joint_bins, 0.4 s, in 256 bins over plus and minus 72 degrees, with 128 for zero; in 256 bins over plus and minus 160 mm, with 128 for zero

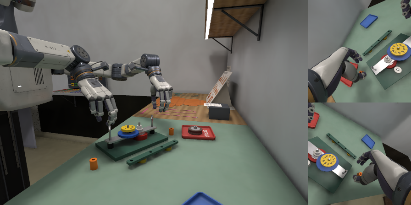R joints 96 34 -95 120 58 -98 111, 512 -107 953, 2 4 -100, 90 -44 0, 42, tips 16 18 124, 24 75 125, 6 76 125, -10 40 66, -21 39 59. L joints 79 34 -72 81 82 -64 -1, 655 101 951, -3 -3 -100, -70 71 0, 41, tips 15 -19 124, 24 -75 125, 6 -75 125, -10 -40 66, -21 -39 60. Torso joints 637. Base. Camera 781 -603 1121, -20 96 -20, 98 20 0

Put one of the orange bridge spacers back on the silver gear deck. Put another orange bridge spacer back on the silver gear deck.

120 152 121 136 113 152 101 93 128 130 128 128 127 128 128 126 128 128 128 128 128 128 128 122 116 133 92 143 126 75 76 128 124 128 128 130 128 128 130 128 128 128 128 128 128 128 129 128 128 128
